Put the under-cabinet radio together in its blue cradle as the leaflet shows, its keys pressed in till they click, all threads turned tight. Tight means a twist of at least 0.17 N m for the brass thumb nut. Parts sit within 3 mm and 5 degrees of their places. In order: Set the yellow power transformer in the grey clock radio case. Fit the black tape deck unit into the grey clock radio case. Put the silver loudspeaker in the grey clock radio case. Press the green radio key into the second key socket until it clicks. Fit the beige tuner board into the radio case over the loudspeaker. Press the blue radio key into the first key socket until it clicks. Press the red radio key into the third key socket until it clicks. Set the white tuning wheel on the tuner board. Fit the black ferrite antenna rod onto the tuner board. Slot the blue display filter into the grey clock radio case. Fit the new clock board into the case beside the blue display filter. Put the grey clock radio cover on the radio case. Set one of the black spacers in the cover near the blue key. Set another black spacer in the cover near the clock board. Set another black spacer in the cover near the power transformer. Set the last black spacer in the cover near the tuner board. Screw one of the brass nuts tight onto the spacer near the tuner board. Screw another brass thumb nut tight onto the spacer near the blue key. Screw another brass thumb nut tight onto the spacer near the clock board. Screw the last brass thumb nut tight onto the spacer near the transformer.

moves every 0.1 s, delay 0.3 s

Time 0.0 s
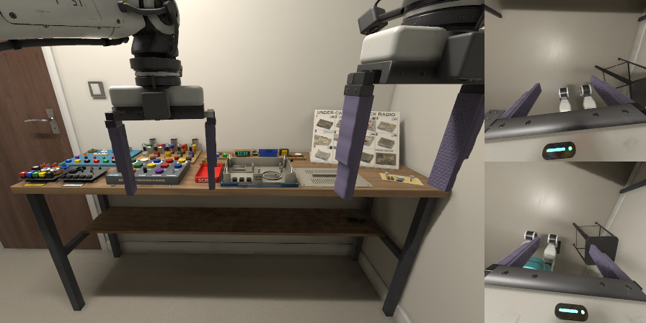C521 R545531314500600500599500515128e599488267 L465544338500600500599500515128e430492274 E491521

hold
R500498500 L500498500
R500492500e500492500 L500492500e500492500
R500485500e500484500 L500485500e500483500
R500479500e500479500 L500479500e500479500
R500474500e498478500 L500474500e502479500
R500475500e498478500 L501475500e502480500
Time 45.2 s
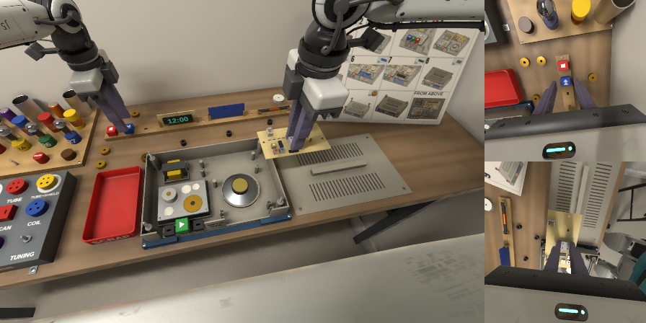C555 R525590329500600500520500402021e596515306 L413607360500600500480500598044e400525288 E490555

L500500500
hold
hold
R500500499
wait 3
L500507500
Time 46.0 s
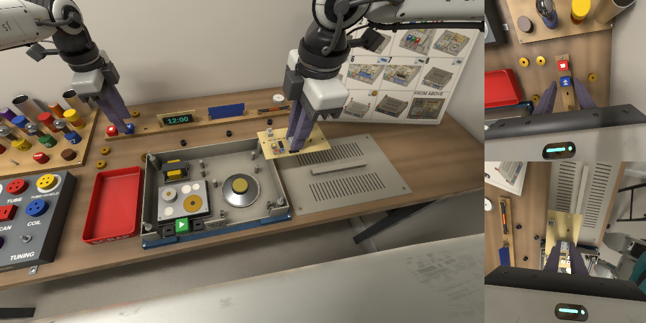C555 R525591329500600500520500402021e596515306 L413607360500600500480500598044e400525288 E490555

L500513500
L500515501
L500513501
L500508500
hold
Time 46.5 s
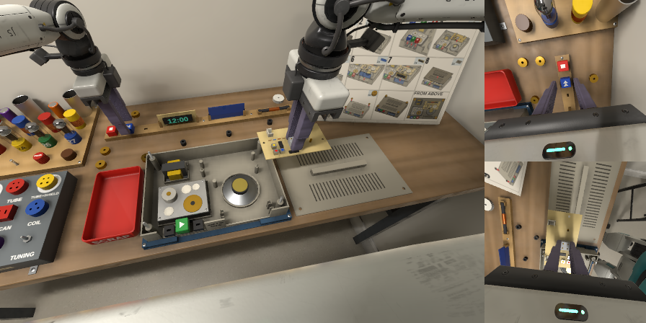C555 R525591329500600500520500402021e596515306 L413611360500600500480500598044e400528288 E490555

hold
L500499500500500500460
L500500500500500500460
L500500500500500500460
hold
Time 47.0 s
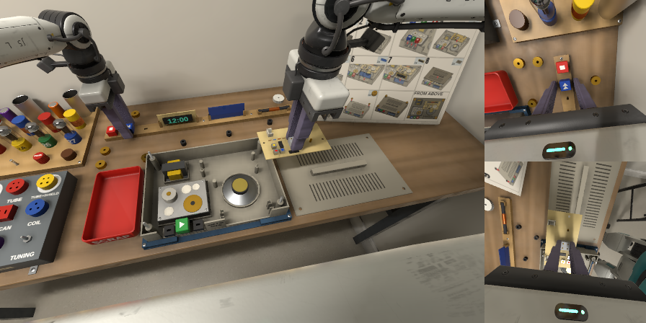C555 R525591329500600500520500402021e596515306 L413614361500600500480500598044e400529289 E490555

L500500500500500500462
hold
hold
hold
hold
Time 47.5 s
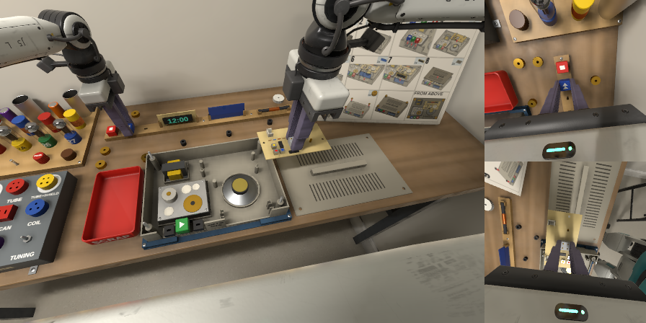C555 R525591329500600500520500402021e596515306 L413614361500600500480500598025e400529289 E490555

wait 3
L500498500
L500489499
L501477497
L506466490
L511461482
L517466471e483470481
L523475462e482472478
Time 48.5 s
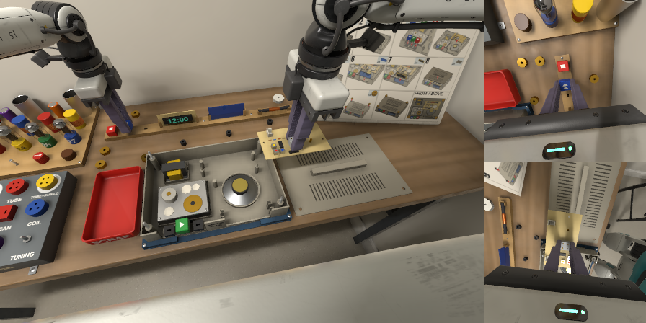C555 R525591329500600500520500402021e596515306 L414607359500600500480500598025e398523286 E490555

L526485457e483479479
L528491455e485484481
L528493454e488487483
L528493454e490488484
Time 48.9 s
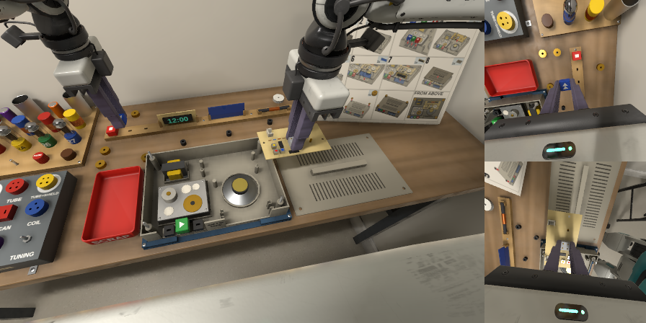C555 R525590329500600500520500402021e596515306 L421594348499600501480499598025e392513279 E490555

L528494454e493488486
L528494454
L528494454
L528493454
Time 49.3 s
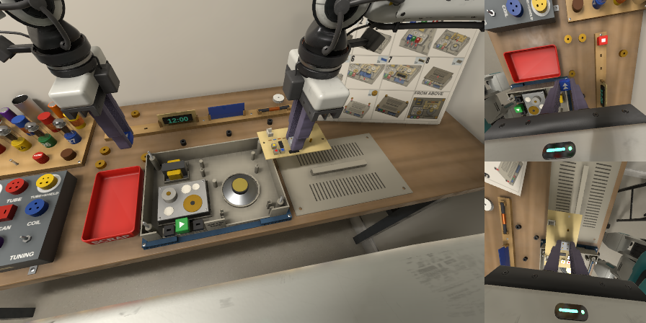C555 R525590329500600500520500402021e596515306 L434590326499600501480499598025e385505270 E490555

L529494454e504487495
L528498455e508486498
L526509459
L523522465
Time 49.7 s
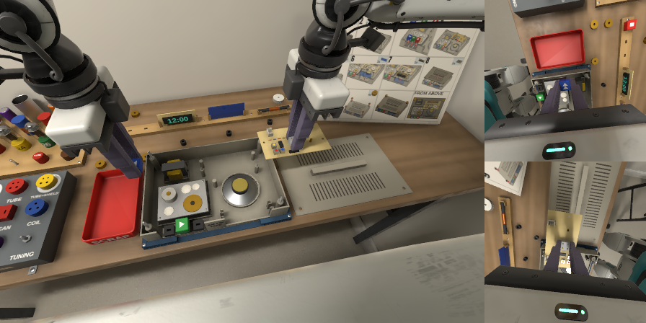C555 R525590329500600500520500402021e596515306 L447587305500600501480499598025e385500266 E490555

L515531476
L508533488
L503528496
L501521499
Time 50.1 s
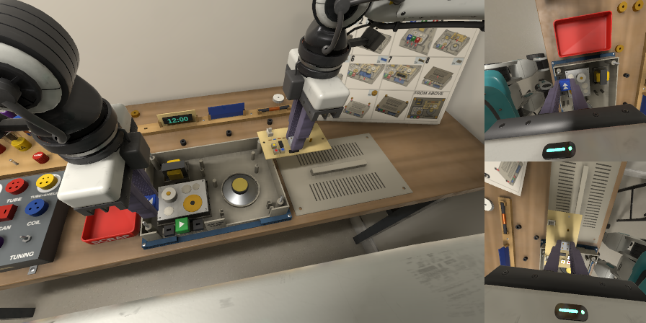C555 R525590329500600500520500402021e596515306 L456591290499600501480499598025e389498269 E490555

L500512499
L500505500e502499502
hold
hold
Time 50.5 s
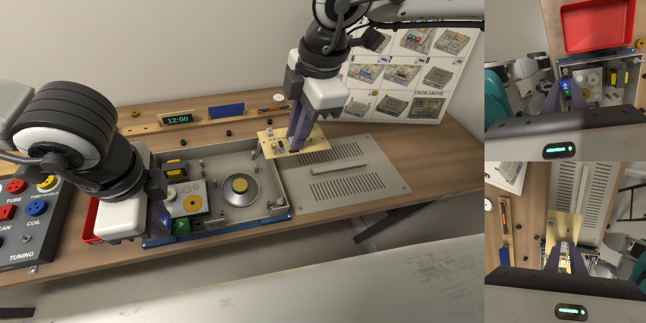C555 R525590329500600500520500402021e596515306 L458604286500600500480500598025e392503275 E490555

L500500500
hold
hold
L500502500
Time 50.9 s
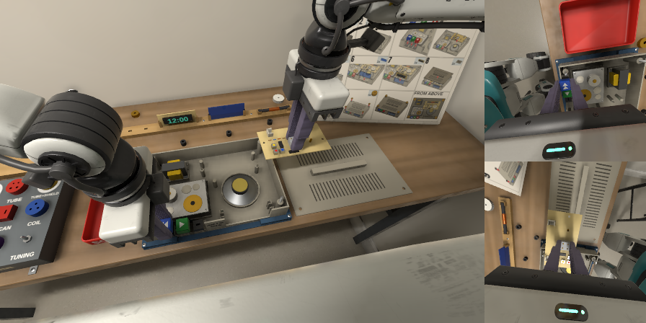C555 R525590329500600500520500402021e596515306 L458605287500600500480500598025e393503275 E490555

L500504501
L500506501
L500508500
L500508500
L500508500
L500509500
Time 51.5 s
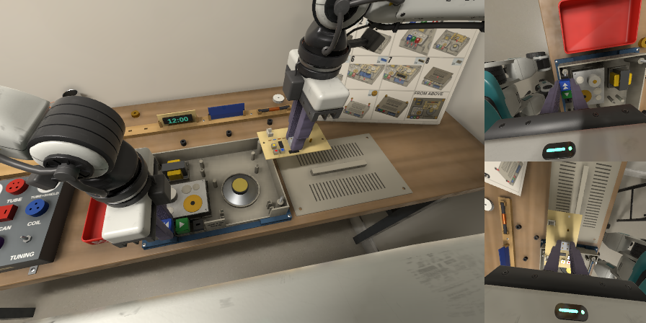C555 R525590329500600500520500402021e596515306 L458607287500600500480500598025e393504276 E490555

L500510500
L500511500
L500514500
hold
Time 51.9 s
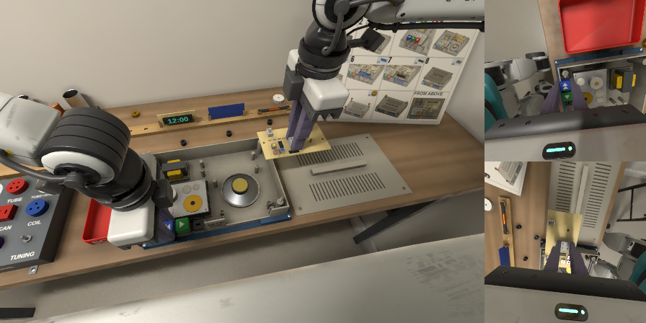C555 R525591329500600500520500402021e596515306 L458610287500600500480500598025e393505277 E490555

hold
L500511500
L500507500
L500503500
L500500500
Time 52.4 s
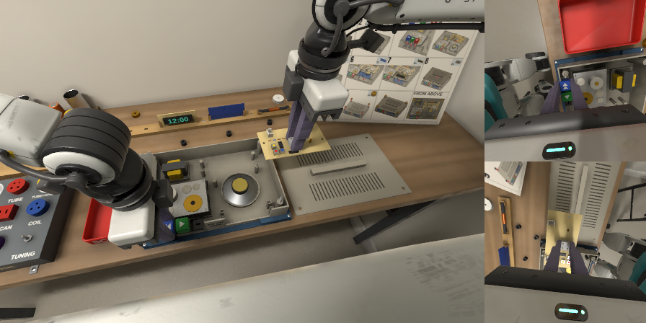C555 R525591329500600500520501402021e596516306 L458610287500600500480500598025e393505278 E490555

L500499500
hold
hold
hold
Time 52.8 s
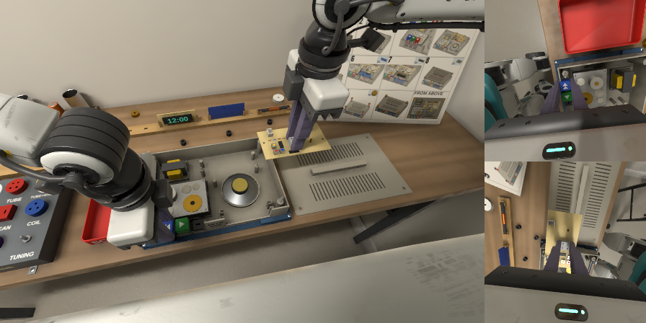C555 R525590329500600500520500402021e596515306 L458609287500600500480500598025e393505277 E490555

L500499500500500500510
L500499500500500500508
hold
hold
L500500500
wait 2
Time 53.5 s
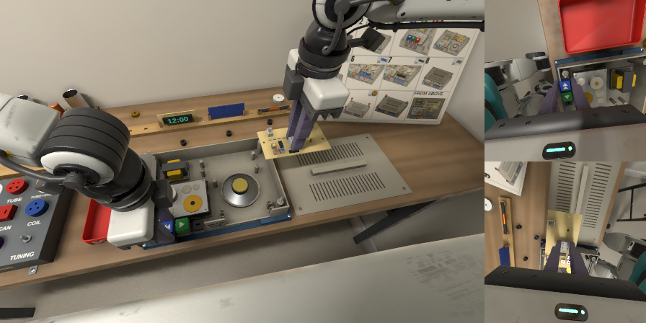C555 R525590329500600500520500402021e596515306 L458609287500600500480500598033e393505277 E490555

hold
L500499500
L500490500
L499479500500500500511e497487490
L496467504
L493462510
L483474522
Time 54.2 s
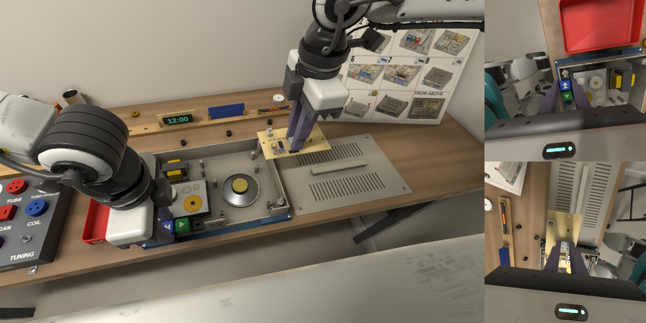C555 R525590329500600500520500402021e596515306 L458606287500600500480500598033e392502275 E490555

L473491534
L469502539
L469506540e491511497
L468508540e495509499
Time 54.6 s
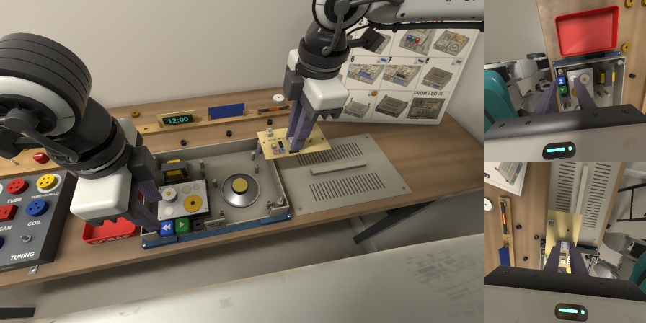C555 R525591329500600500520500402021e596515306 L454594292500600500480500598044e388500269 E490555

L468508541
L469508541
L469507541
L469507540
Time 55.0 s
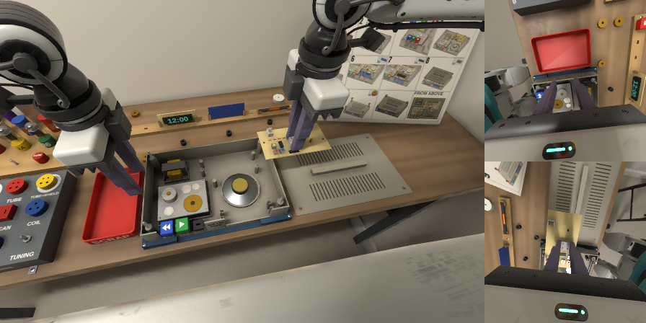C555 R525590329500600500520500402021e596515306 L438596312500600499480501598044e382506267 E490555

L469507540
L469508541e508510513
L469508541e512509516
L470507540e513513517
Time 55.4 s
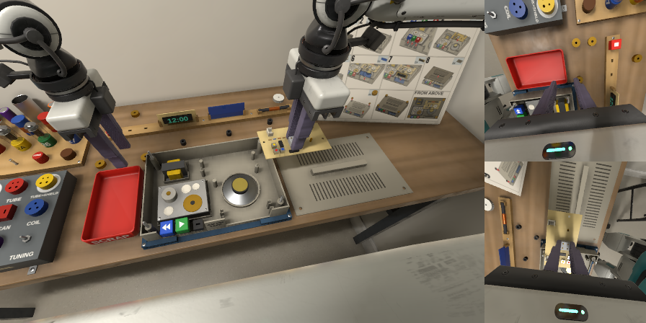C555 R525590329500600500520500402021e596515306 L424599330500600499480501598044e383512271 E490555

L472507538e515516518
L475506534
L479506528
L486508520
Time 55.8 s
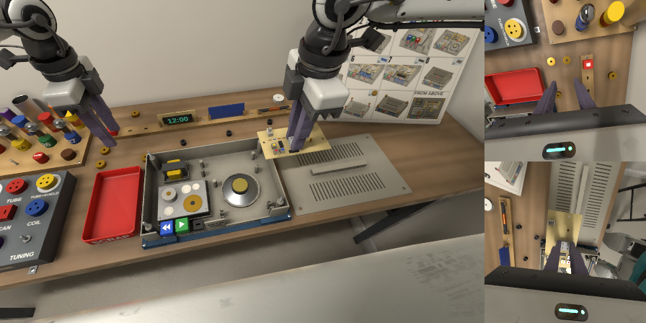C555 R525590329500600500520500402021e596515306 L411602347500600499480501598044e389518279 E490555

L493510512
L497508506
L499504502
hold
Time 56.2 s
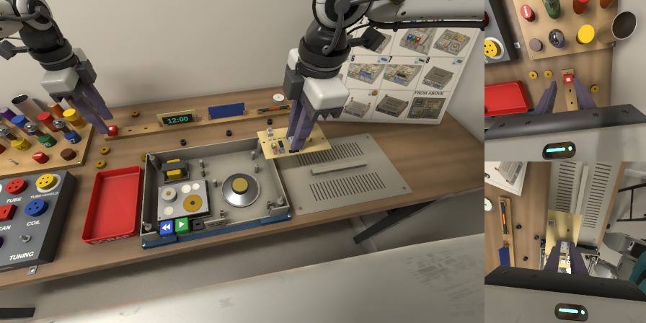C555 R525590329500600500520500402021e596515306 L402605358500600499480501598044e395524285 E490555

L500501500
hold
hold
L500506499500499500500
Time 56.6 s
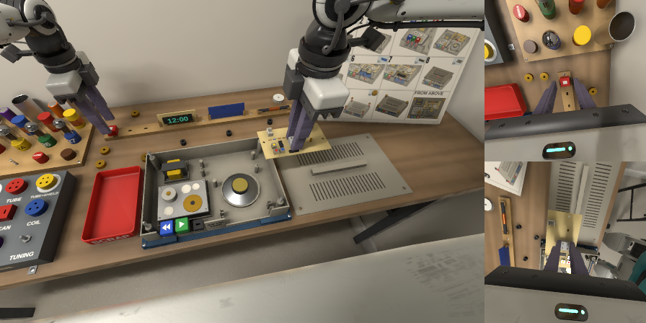C555 R525590329500600500520500402021e596515306 L402607359500600500480500598044e395525285 E490555

L501512499500498500500
L500514500
L500512500
L500507500
L500503500
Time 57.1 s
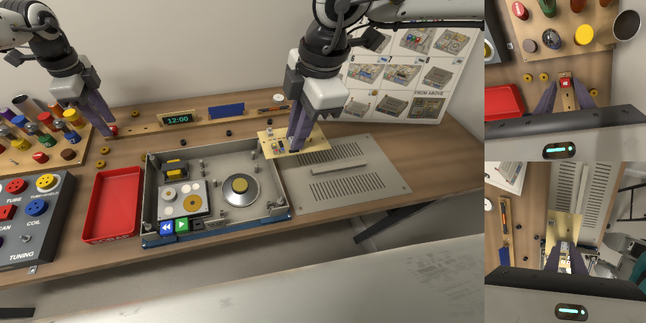C555 R525590329500600500520500402021e596515306 L402611358500600500478500598044e396527286 E490555

hold
L500500500500500500460
L500500500500500500460
L500500500500500500460
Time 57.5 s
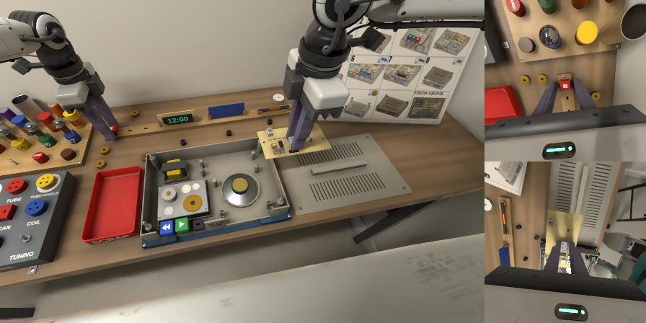C555 R525590329500600500520500402021e596515306 L402613358500600500478500598044e396528286 E490555

hold
hold
L500500500500500500473
hold
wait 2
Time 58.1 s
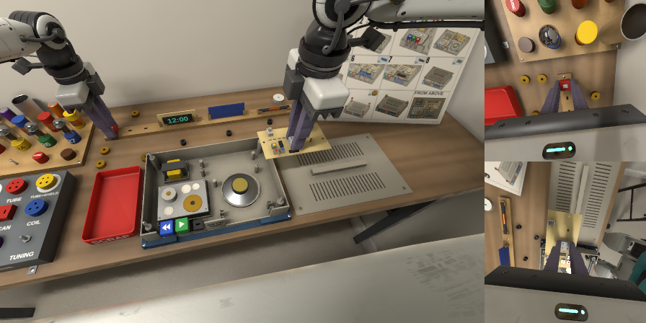C555 R525590329500600500520500402021e596515306 L402613358500600500478500598025e396528286 E490555

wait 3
L500498500
L501489499
L503478498
L508466492
L515461485
L524466476
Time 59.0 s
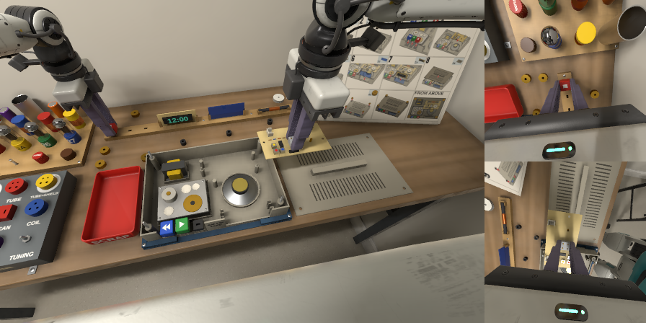C555 R525590329500600500520500402021e596515306 L403609358500600500478500598025e395525285 E490555

L532476468e487475482
L536486464e489478483
L538492463e492483486
L539494463e495487489
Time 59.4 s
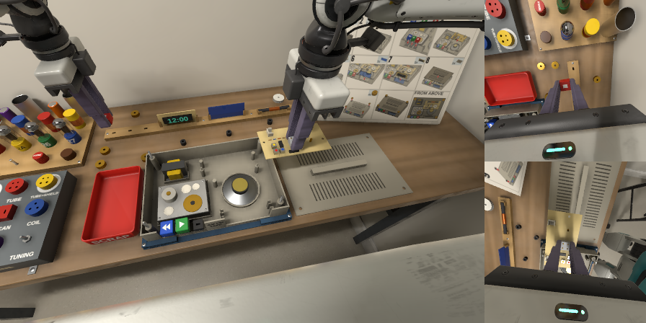C555 R525590329500600500520500402021e596515306 L413594348499600501478499598025e389514278 E490555

L539494463499501499500e498487491
L539494463
L538494462
L538494463
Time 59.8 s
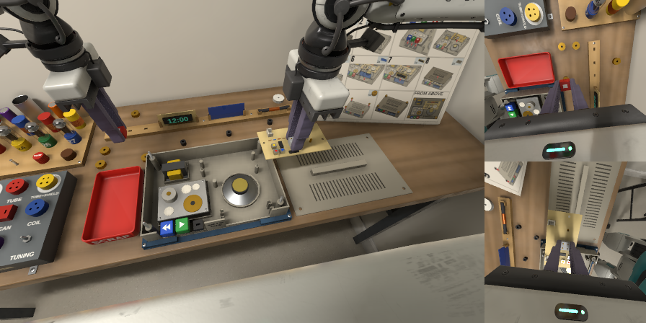C555 R525590329500600500520500402021e596515306 L430591332499600501479499598025e387507272 E490555

L539494463
L539494463e513485502
L539494463
L538495463
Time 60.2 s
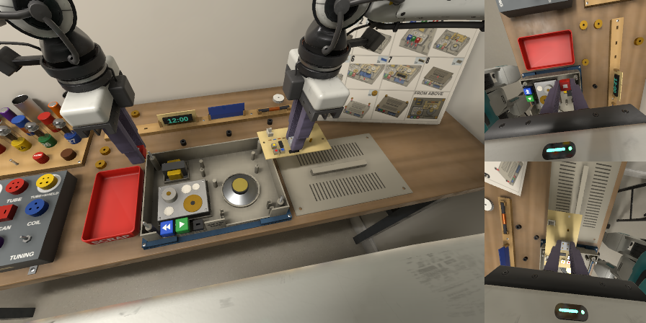C555 R525590329500600500520500402021e596515306 L447588315500600501479499598025e389502271 E490555

L537499463
L535510467
L530522472e527496516
L519531481
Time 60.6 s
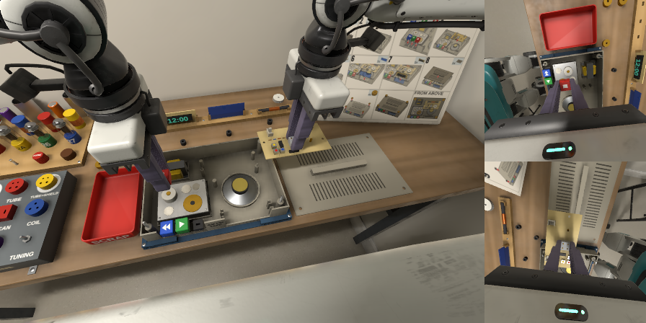C555 R525590329500600500520500402021e596515306 L461586301500600501479499598025e394496272 E490555

L509533490
L504528497
L501521500
L500512500
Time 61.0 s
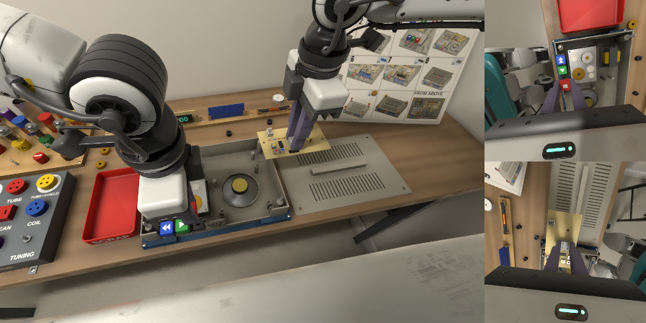C555 R525590329500600500520500402021e596515306 L473599290500600500479500598025e407496281 E490555

L500505500
hold
hold
hold
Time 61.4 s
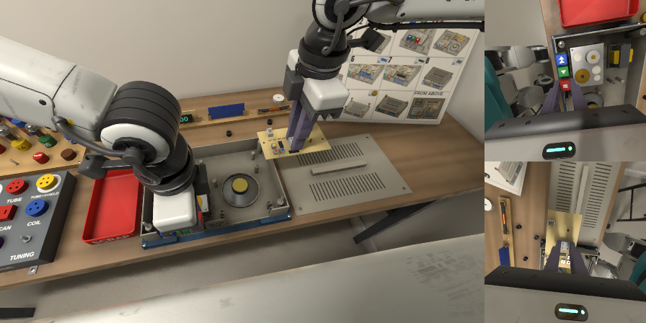C555 R525590329500600500520500402021e596515306 L473605290500600500479500598025e408499283 E490555

L499503500
L499505500
L500507500500501500500
L500507500
L500507500
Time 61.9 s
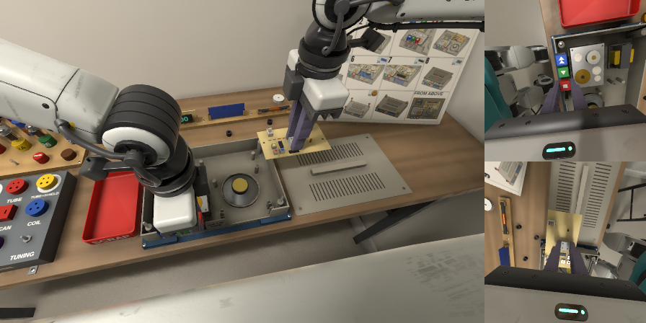C555 R525590329500600500520500402021e596515306 L473606290500600500479500598025e408500284 E490555

L500508500
L500509500
L500510500
L500511500
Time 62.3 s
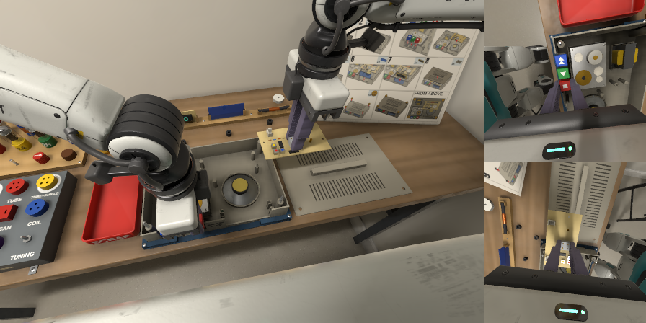C555 R525590329500600500520500402021e596515306 L473609290500600500480500598025e409502285 E490555

L500514500500500500500
L499515500
hold
hold
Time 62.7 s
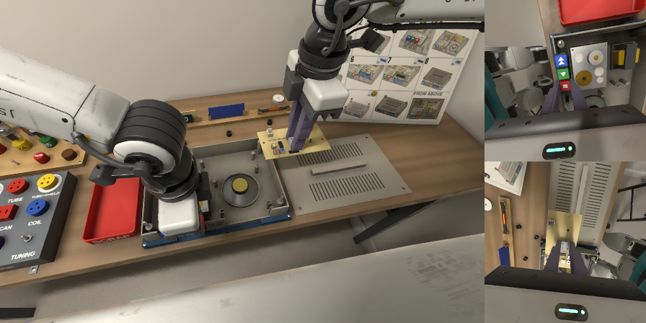C555 R525591329500600501520501402021e596515306 L473610290500600500480500598025e410502286 E490555

hold
L500511500
L500507500e503501501
L500503500e502498500
L500500500
L500499500
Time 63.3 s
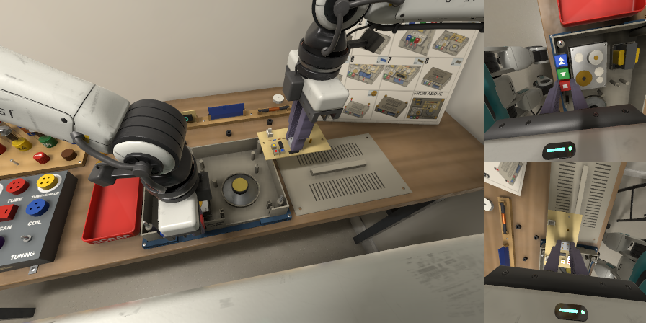C555 R525590329500600500520500402021e596515306 L473609290500600500480500598025e410501285 E490555

hold
hold
L500499500500500500510
L500499500500500500508
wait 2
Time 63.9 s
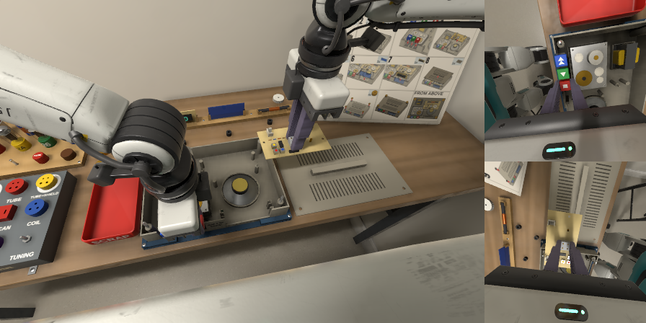C555 R525590329500600500520500402021e596515306 L473609290500600500480500598025e410501285 E490555

hold
hold
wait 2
L500495500
L500485500
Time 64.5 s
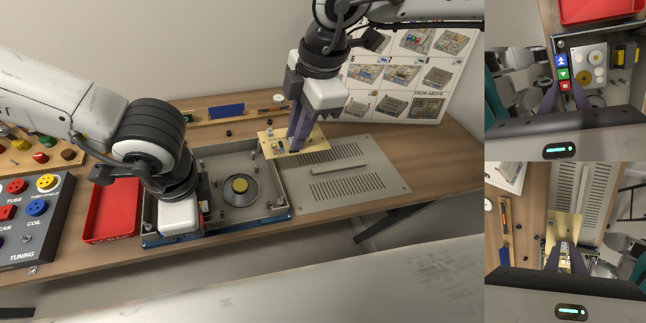C555 R525590329500600500520500402021e596515306 L473609290500600500480500598033e410501285 E490555

L496476505
L491471513
L484476524
L477486535
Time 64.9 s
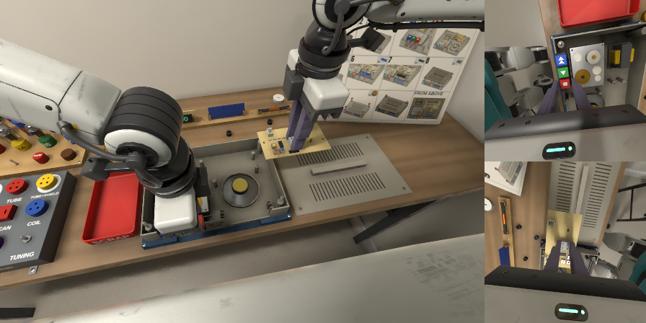C555 R525590329500600500520500402021e596515306 L472603291500600500480500598033e407498282 E490555

L472494541
L471497542e487508496
R495500499 L472496542e490507497
R485499497 L472495543e493508500
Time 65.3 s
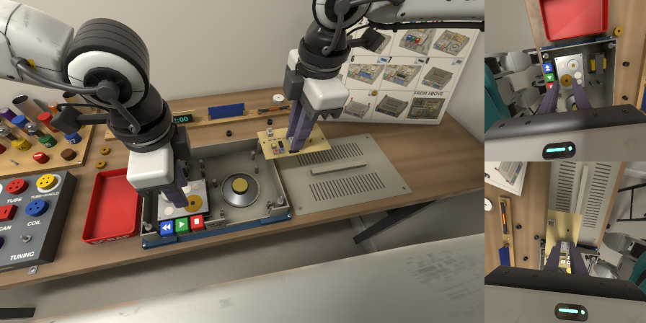C555 R525590329500600500520500402021e596515306 L465595302500600500480500598033e400498278 E490555

R473498495 L471496542e496509502
R462497493 L472497542e499509504
R456497491 L472496543e501509505
R452496490 L472495542
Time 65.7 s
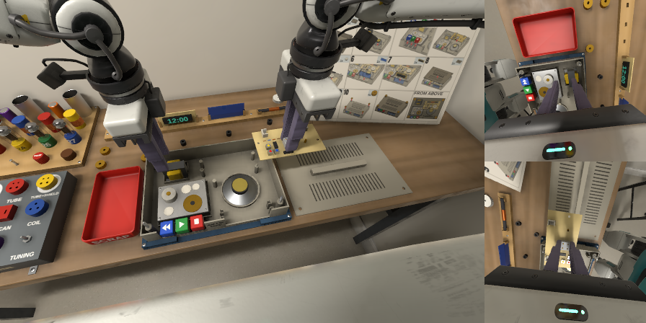C555 R518590328500600500520500402021e590514309 L450593323500600499480501598033e395504278 E490555

R453500491 L473496541
R456508491 L474496541
R466517493 L476498537
R481525496 L480502531
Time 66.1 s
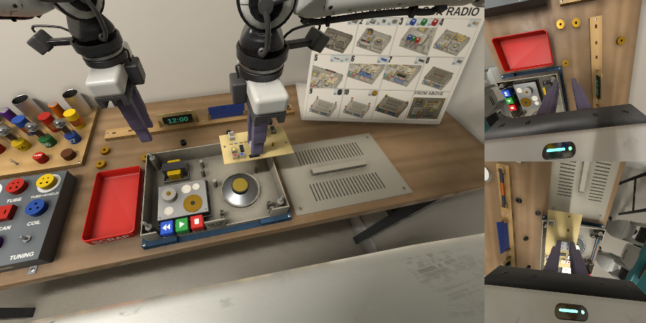C555 R498589324500600500520500402021e572512315 L438591342500600499480501598033e397509281 E490555

R494526499e491509503 L486507522
R499521500 L493512512
R500513500 L498512505
R500507500 L500507502
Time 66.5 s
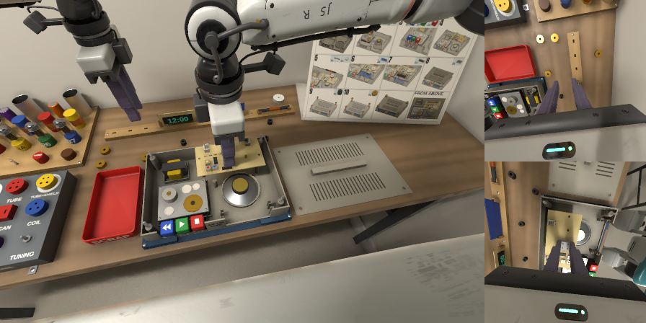C555 R488599322500600500520500402021e561516317 L429592355500600499480501598033e402514286 E490555

R500503500 L500503500
hold
hold
hold
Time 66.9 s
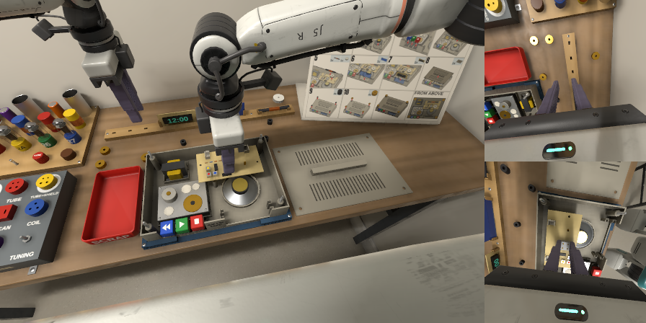C555 R488603322500600500520500402021e561518317 L428596357500600500480500598033e402516287 E490555

R501502500
R501504501
R500506500
R500506500
R500506500
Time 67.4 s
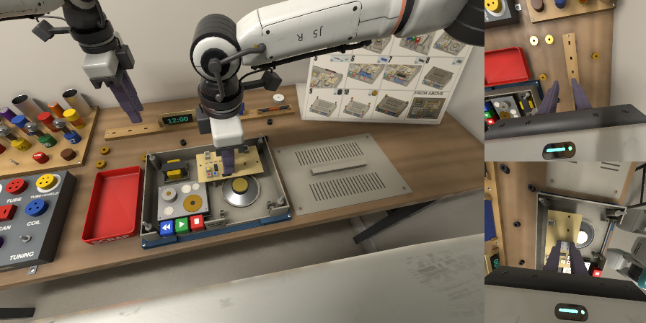C555 R488603322500600500520500402021e561518318 L428596357500600500480500598033e402516287 E490555

R500506500
hold
hold
R500501500500500500510
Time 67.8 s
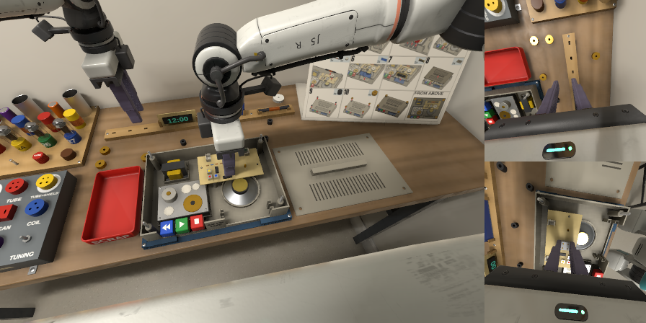C555 R488606322500600500520500402021e561520318 L428596357500600500480500598033e402516287 E490555

R500501500500500500508
hold
hold
hold
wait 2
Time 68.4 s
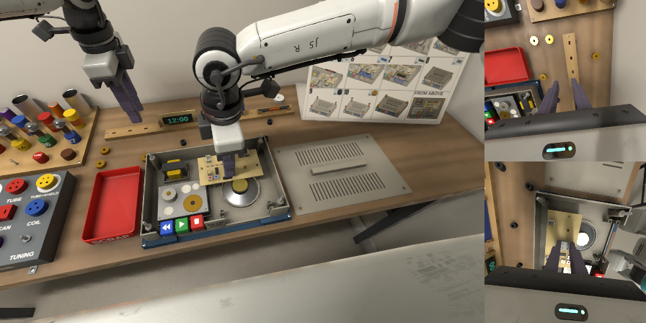C555 R488606322500600500520500402029e561520318 L428596357500600500480500598033e402516287 E490555

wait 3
R500498500
R500490500
R500479501500500500526
R503468506500498499500
R507462514501496499500
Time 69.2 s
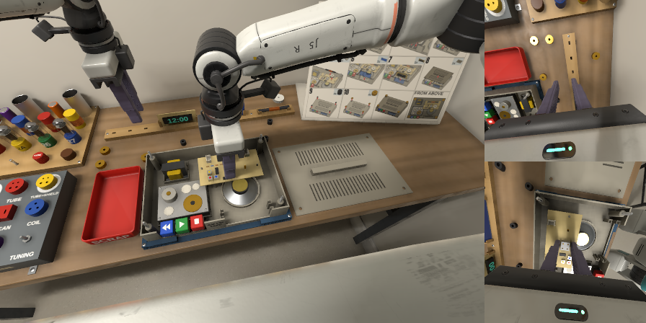C555 R488606322500600500520500402029e561520318 L428596357500600500480500598033e402516287 E490555

R514469527503493498500
R519482538504489497500
R522496544504487496500
R523505546504487495500
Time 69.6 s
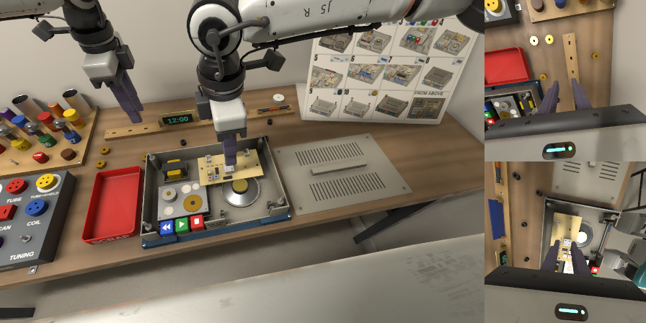C555 R490592326501600502525502403046e564513316 L428596357500600500480500598033e402516287 E490555

R524509547504487495500
R524509547505487495500e502505501
R523510546505487495500e500504501
R522509546504487495500
